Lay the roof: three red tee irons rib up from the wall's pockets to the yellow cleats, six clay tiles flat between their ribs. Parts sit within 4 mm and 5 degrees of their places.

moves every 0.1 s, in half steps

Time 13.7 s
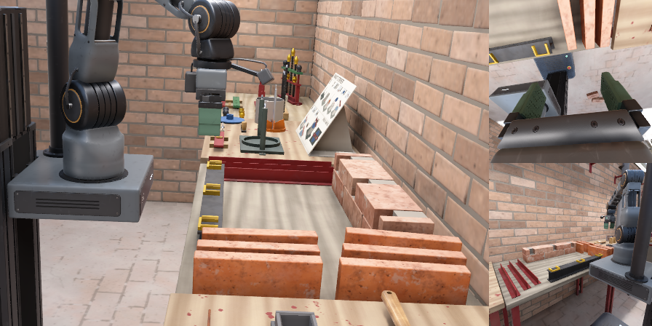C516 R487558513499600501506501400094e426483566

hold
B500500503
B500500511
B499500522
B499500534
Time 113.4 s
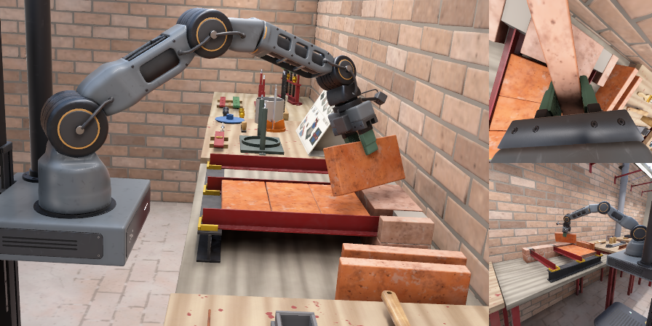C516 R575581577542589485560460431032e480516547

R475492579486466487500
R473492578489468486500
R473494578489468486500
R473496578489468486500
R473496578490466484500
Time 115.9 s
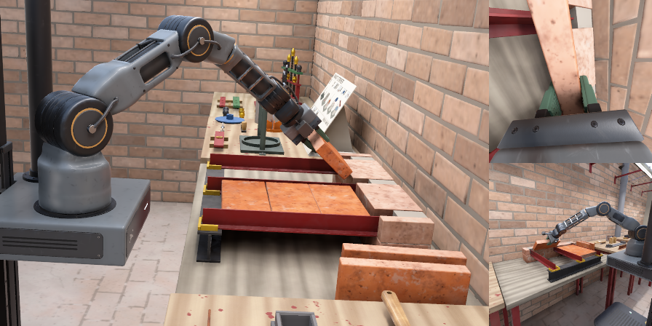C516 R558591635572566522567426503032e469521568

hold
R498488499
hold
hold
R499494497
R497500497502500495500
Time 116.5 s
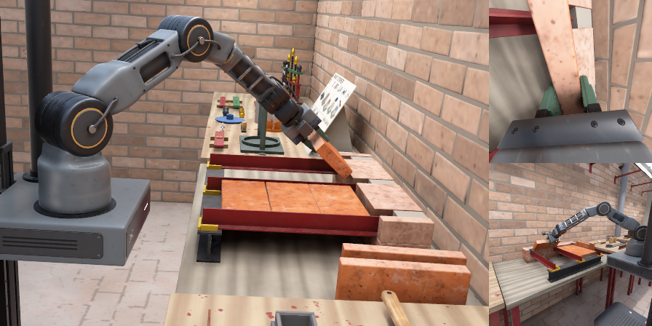C516 R558591634572565523566425503032e469521568

R497510497501500494500
R499518497
R498528499
R498532499
R496524498
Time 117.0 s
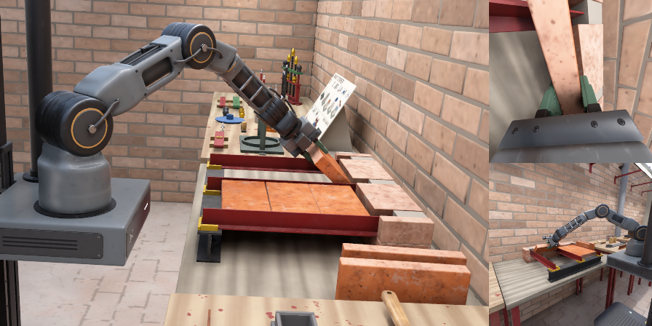C516 R558600634573564523566425503032e470524570

R498510499
R498498499
R498492499
hold
hold
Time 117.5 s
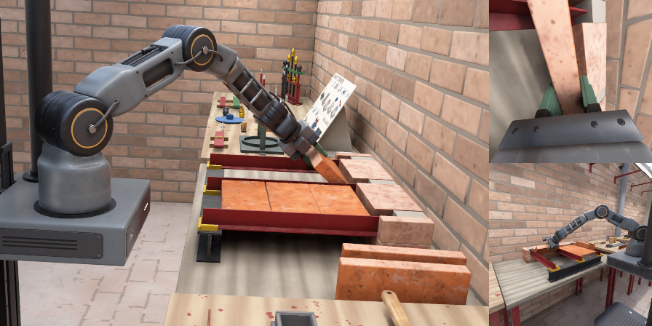C516 R558601634573564523565424502032e471526570

R500498500500500500540
R500498500500500500540
R500498500501500498540
R500498500501500498540
R500498500501500498540
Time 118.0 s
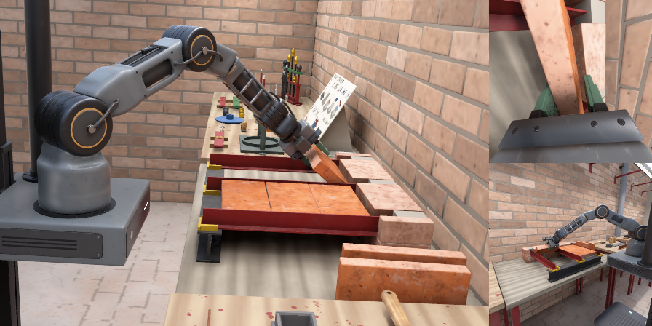C516 R558601634574564523565424502049e471526570

R498500499500500500540
R498500499500500500536
hold
hold
hold
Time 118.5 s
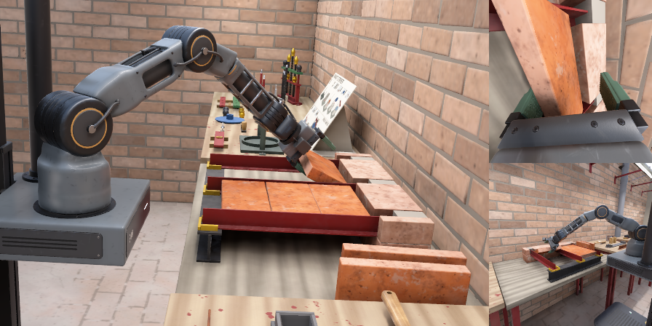C516 R558601634574563523564424502091e471526570

R501500498
R501510498
R505522498
R508532497
R508536497
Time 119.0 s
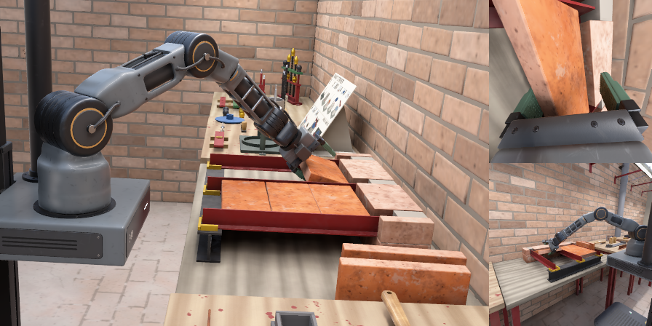C516 R559607634574563523565424502091e472529571

R507534499
R505530498
R503524497
R501514498
R499506497
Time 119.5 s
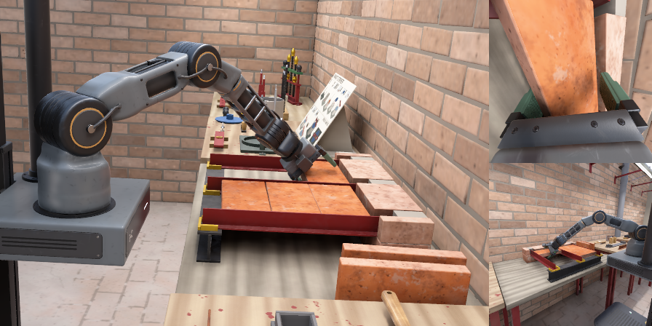C516 R560613634574563523564424502090e474535572

R490498498
R477484498499500502500
R467472500
R465470499
R472478498
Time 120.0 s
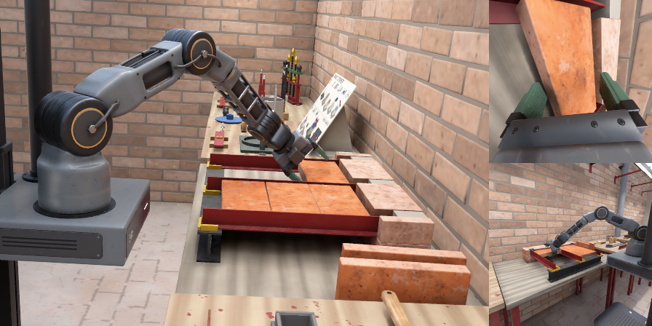C516 R553608634574564523565424502090e470528572

R486488498
hold
hold
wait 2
R500502500
R502504501
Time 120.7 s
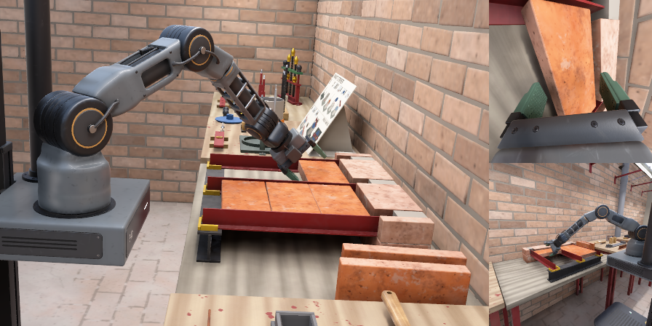C516 R552608634574564523565424502090e469526571

hold
R500500500
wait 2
R500480500501504503460
R501458498505508504460
R500432496506514505460
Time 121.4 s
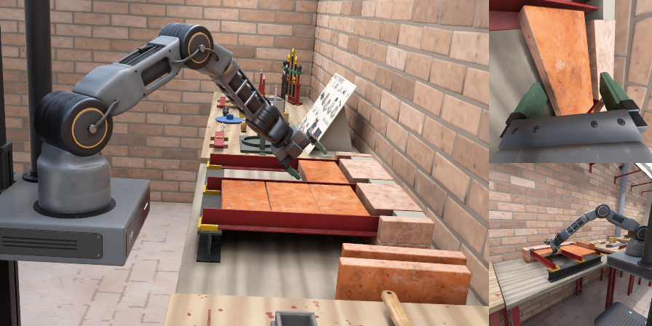C516 R552603634573565522566425499090e469524571

R502418490507520508500
R505422474508522510500
R512442450510524511467
R519468425511528514500
R524490408511528514500
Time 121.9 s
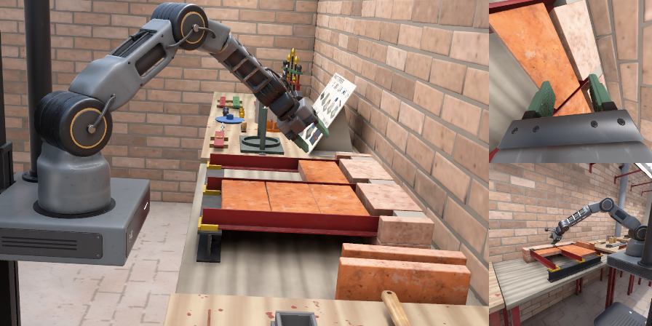C516 R554587623570570512571433478054e466513564

R527502398511528514500
R526506395511528514500
R525506397511530514500
R525504397511530514500
R526506395509528513500
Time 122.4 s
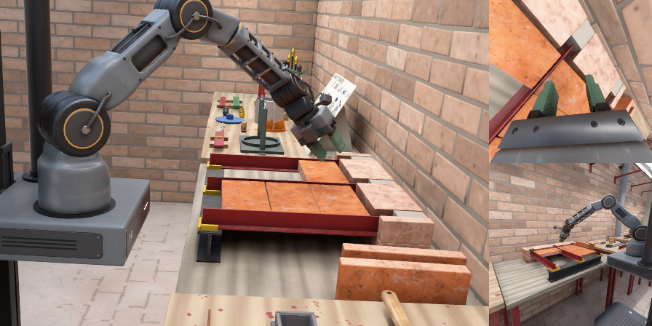C516 R561588595562578502569446452048e469507552

R526504395509528513500
R525506397511528514500
R525504397511528514500
R523504396511528514500
R523506396511528514500
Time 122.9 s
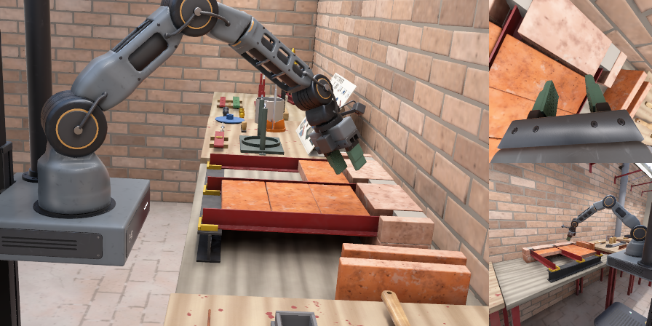C516 R568589567551586496560461430048e474506540

R525506397510528511500
R525506397509530513500
R525504397511530514500
R525504397511528514500
R524506399509528513500
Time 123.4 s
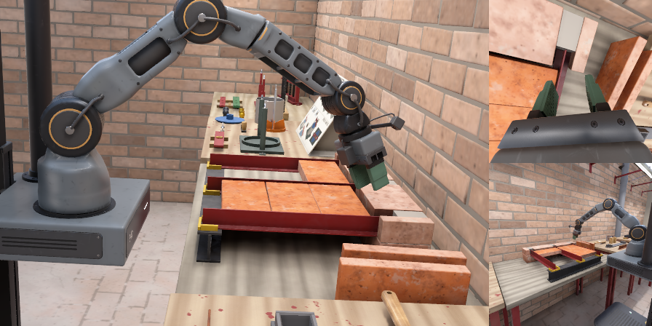C516 R574591539538592493542477412048e480509529

R524504399509528513500
R522506398511528514500
R522506398512528512500
R522510403512528512500
R521518411511530514500
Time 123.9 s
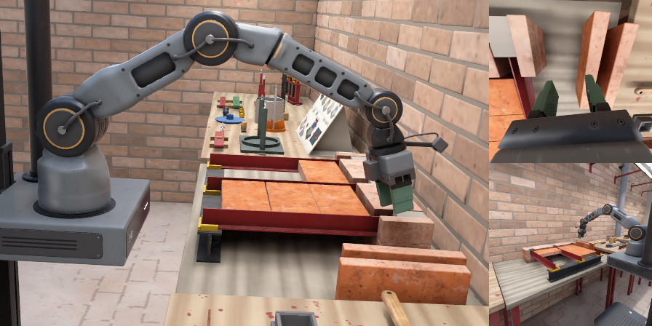C516 R580592511525597496519491402048e488518516

R515536432511530514500
R509548456509528513500
R504546477507520510500
R501534492504514506500
R501518498
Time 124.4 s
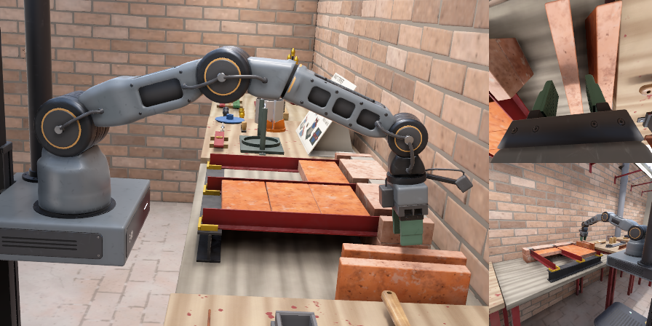C516 R583603500513599499497500400048e495532510

R500508500500502500500
R500502500
hold
hold
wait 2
R500512500
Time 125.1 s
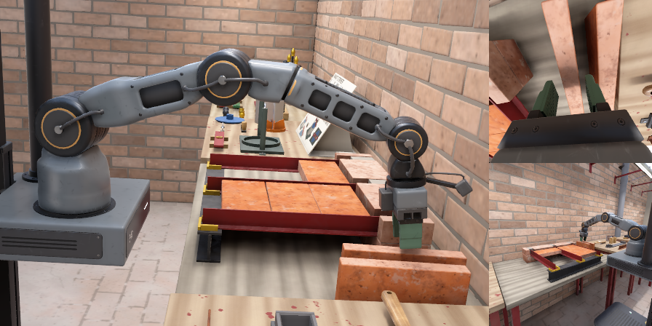C516 R583604500513599499496500400048e495533510

R501528503
R501542503
R500548500
R498542499
R500532500
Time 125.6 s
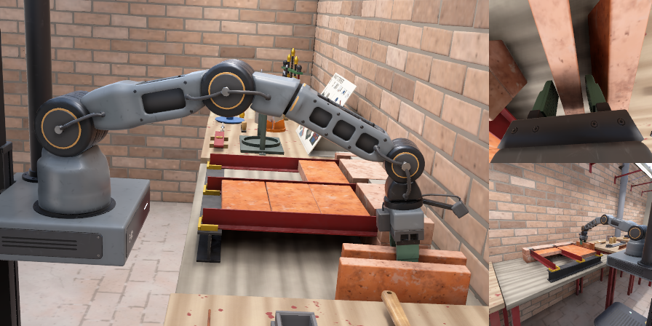C516 R583615501513599499496500400048e496538510

R500516500
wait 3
R500500500500500500460
R500500500500500500460
R500500500500500500460
hold
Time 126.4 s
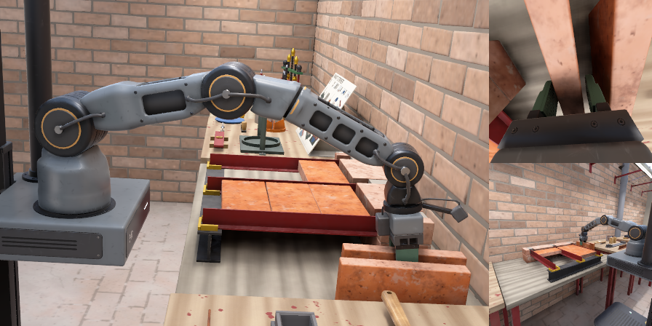C516 R583616501513599499496500400045e497539510

hold
R500500500500500500460
hold
hold
R500496500
R500480500
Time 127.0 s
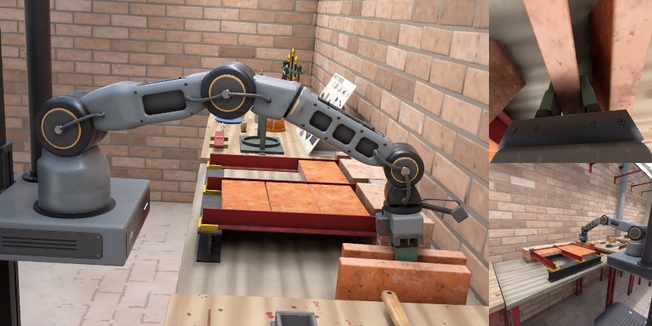C516 R583616500513599499496500400032e497539510

R500456500
R502416501
R502388501
R500372500
R497376501
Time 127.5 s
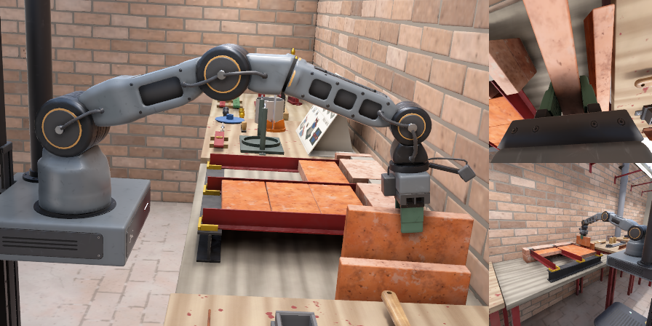C516 R583594501513599499496500400032e494531511

R495396511499496497500
R490422526496492498500
R480452553490482498500
R470474576486474496500
R463484591486470498500
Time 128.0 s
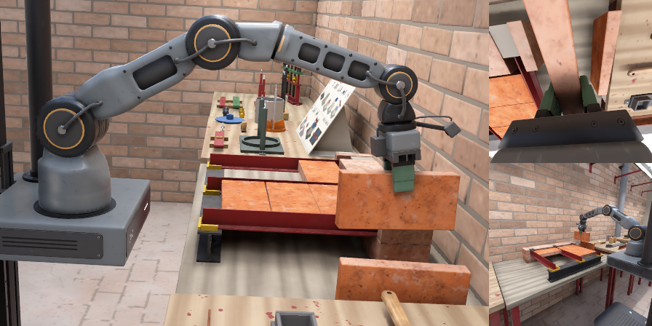C516 R578581514516599494512492401032e488518517

R463486595486468498500
R462490597484468497500
R460490598485468495500
R461490596485468493500
R460490594484468493500
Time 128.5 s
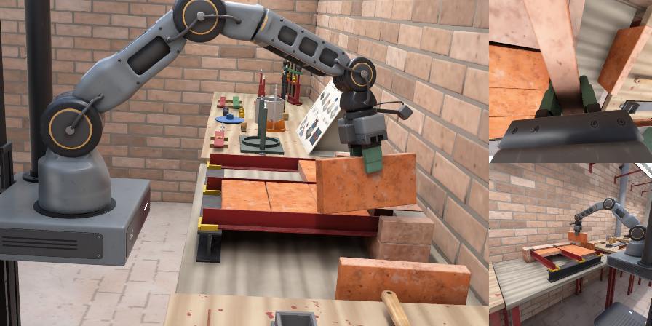C516 R568581540523596485541477412032e479507530

R460492594484468491500
R461492594485468489500
R460492592485468489500
R460492594485468489500
R460494594486470487500
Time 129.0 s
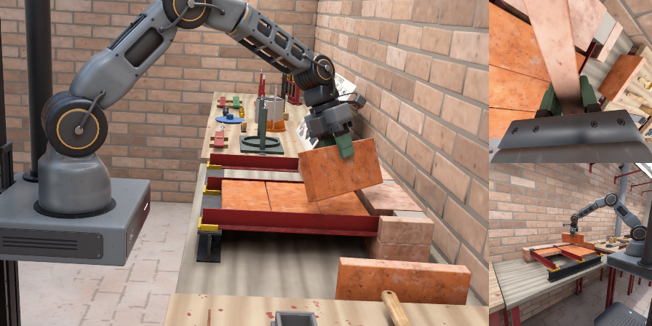C516 R558581566538591482562460432032e470502540

R458494593486468487500
R456494592489468486500
R457494595490468484500
R457494595490468484500
R456496592490468484500
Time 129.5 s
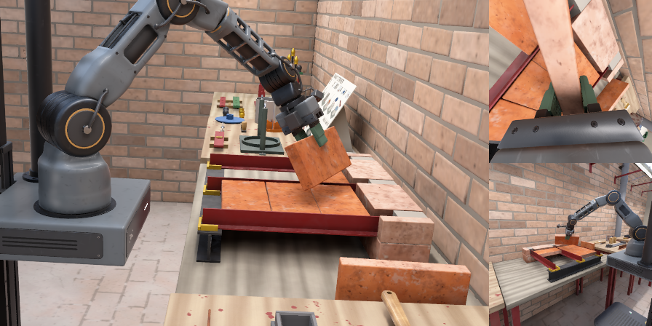C516 R547582592555583487573445458032e462501550

R456496592490468484500
R457496590492468483500
R459496591495468482500
R458498588495468482500
R458498588495468482500
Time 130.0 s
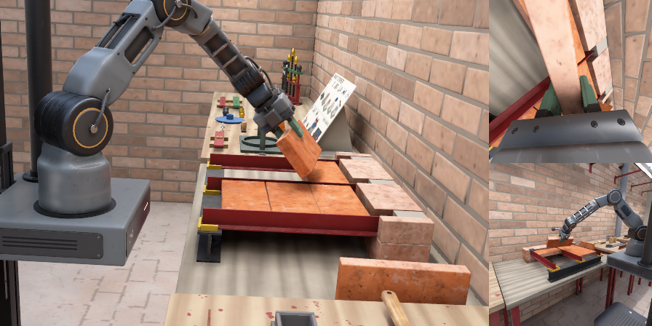C516 R536584617568573501572433485032e457503559

R459498585495468482500
R462502575497472483500
R467510562498476486500
R480518539498484490500
R491522516499494493500
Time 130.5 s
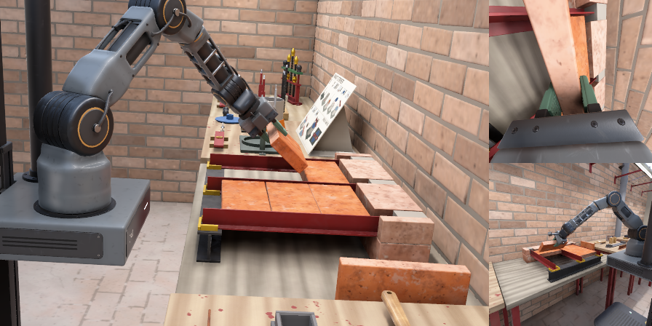C516 R529589634574566515567425502032e454507567

R497514503
hold
hold
hold
R499492497
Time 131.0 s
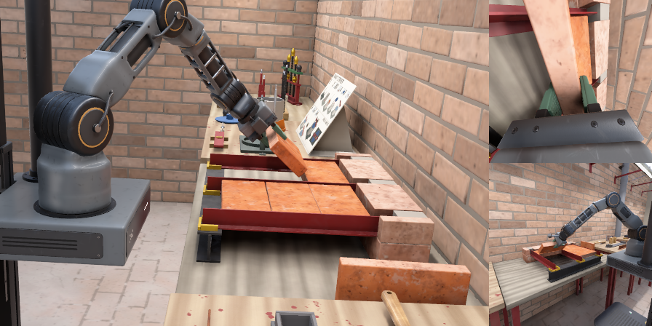C516 R529591634574566515566425502032e454509568

R498492499500500496500
hold
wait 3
R497488497
hold
hold
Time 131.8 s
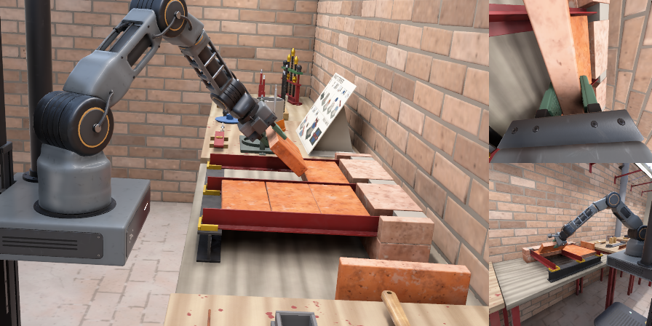C516 R529590634574565515566425502032e454508568

hold
R497496497500498496500
R497500492
R497508492502500496500
R497516497502500496500
